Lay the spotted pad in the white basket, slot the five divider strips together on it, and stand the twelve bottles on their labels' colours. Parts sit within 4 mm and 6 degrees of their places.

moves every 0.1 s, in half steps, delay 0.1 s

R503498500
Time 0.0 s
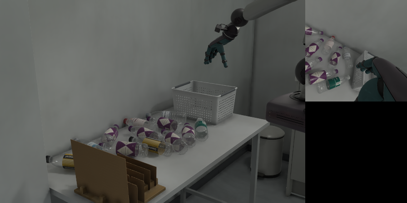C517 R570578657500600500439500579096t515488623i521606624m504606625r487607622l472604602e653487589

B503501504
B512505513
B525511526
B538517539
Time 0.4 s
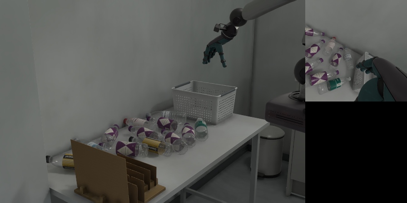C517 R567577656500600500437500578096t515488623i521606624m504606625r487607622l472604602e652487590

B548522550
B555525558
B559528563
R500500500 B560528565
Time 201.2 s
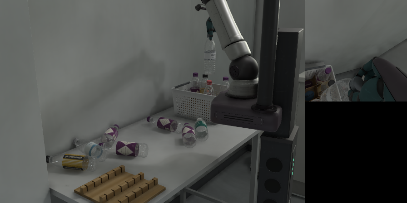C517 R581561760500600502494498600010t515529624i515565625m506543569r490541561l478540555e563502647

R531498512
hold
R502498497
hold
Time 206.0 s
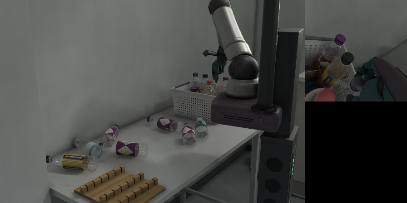C517 R589621764497600503493496600025t515519624i515575625m506543571r490540564l479539558e575516669

hold
hold
R500468497t500499500i500501500
R496440495500498500500
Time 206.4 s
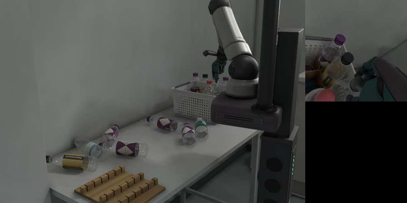C517 R589621764497600503493496600026t515519624i515575625m506543574r490540566l478539560e575516669

R479422488500486500500
R460432477501472498500t500499500e490466461
R441456469501460498500
R432478465501454498500
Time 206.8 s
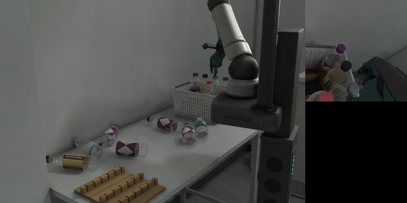C517 R585610762497600503484496599027t515518624i515576625m506543574r490540566l478539560e573511664

R428492464500452500500
R429496462500452500500
R429498462500452500500
R429498462500452500500
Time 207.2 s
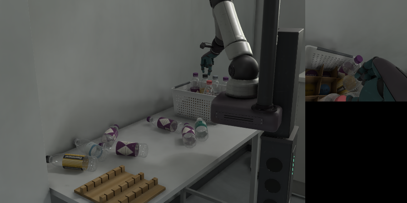C517 R573609756497600503458496590027t515517624i515576625m506543574r490540566l478539560e574508661

R429498462500452500500
R428498464500452500500
R426498463501452498500
R426498463501452498500
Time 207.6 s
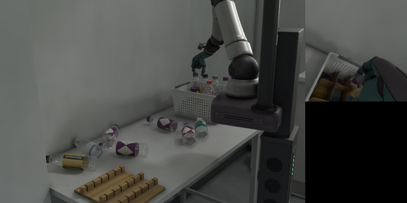C517 R561609750497600502434496575027t515517624i515576625m506543574r490540566l478539560e576507660

R427498461500452500500
R429498462500452500500
R430498463500452500500
R428498464500452500500
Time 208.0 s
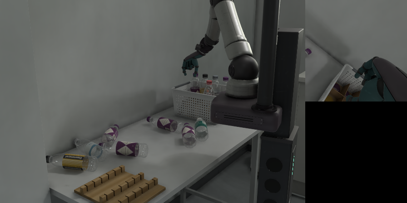C517 R548609744497600501416497554027t515517624i515576625m506543574r490540566l478539560e575507660

R430500463500452500500
R429504462500452500500e476514510
R432508465501452498500e475518512
R432512465501452498500
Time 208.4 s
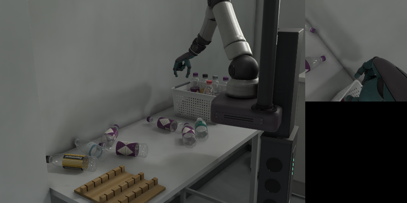C517 R536609739497600501404497529027t515517624i515576625m506543574r490540566l478539560e573509661

R435518467501452498500
R440524468500452500500
R441530469500454500500
R442536471500452500500
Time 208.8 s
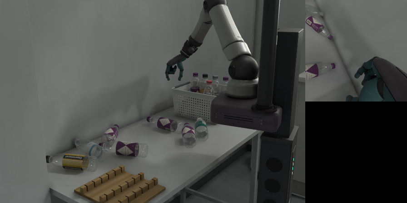C517 R526613733498600501400498502027t515517624i515576625m506543574r490540566l478539560e569512664

R443540473500452500500
R446546472500452500500
R449552472500454500500
R449554472501454498500
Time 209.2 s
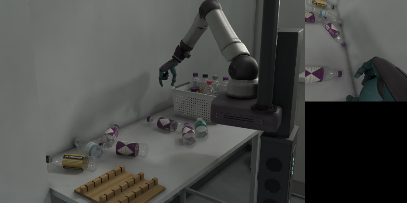C517 R516620729498600500403498475027t515517624i515576625m506543574r490540566l478539560e565519669

R451556473501452498500
R451556473501452498500
R451558473500452500500
R450562474500452500500
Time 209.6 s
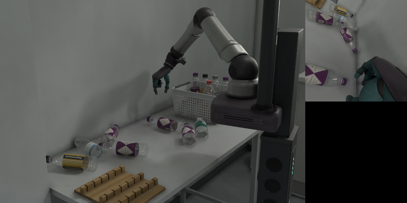C517 R507629725499600500414499449027t515517624i515576625m506543574r490540566l478539560e559528674

R451576476501454498500e448584522
R456590476501458498500e447592519
R467594481501468498500
R482586487500480500500
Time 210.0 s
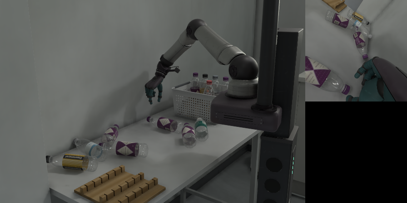C517 R499642721500600500430500429027t515517624i515576625m506543574r490540566l478539560e551541677

R492556494
hold
R501506498
hold
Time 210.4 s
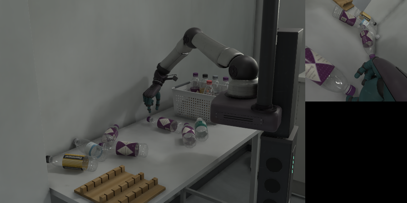C517 R498652720500600500434500424027t515517624i515576625m506543574r490540566l478539560e548551680

hold
R495518497500502500500t500501500i500499500
R487538494500504500500i499500500
R485554494500504500500t500505500i500496500m500500499l500500499
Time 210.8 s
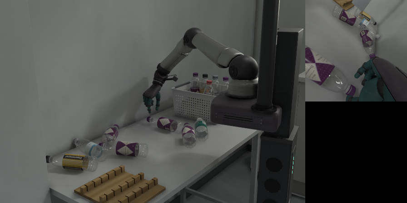C517 R497653720500600500434500425027t515518624i515576625m506543574r490540566l478539560e548551680

R487556494500504500500t500502500i500498500m499500500l501500500
R495552497t500504500i500496500m500500499
R498546496t500499500i500499500m500500501
R501532498t500499500i499500500
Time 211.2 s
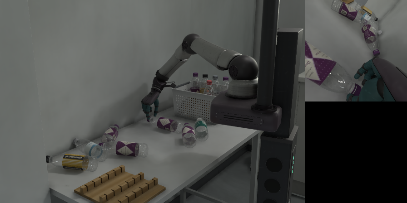C517 R495662719500600500432500426022t515521624i515573625m506543573r490540566l479539560e547558681

Rt500499500i500501500
hold
Rt500505500i500495500
Ri500495500
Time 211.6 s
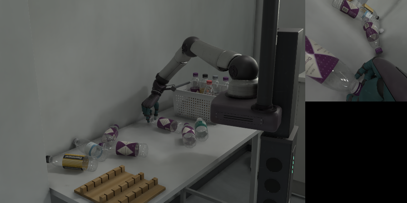C517 R495666720500600500432500426023t515520624i515573625m506543574r490540566l479539560e547562681

Ri500495500
Rt500504500i500495500
Rt500504500i500495500
Ri500495500
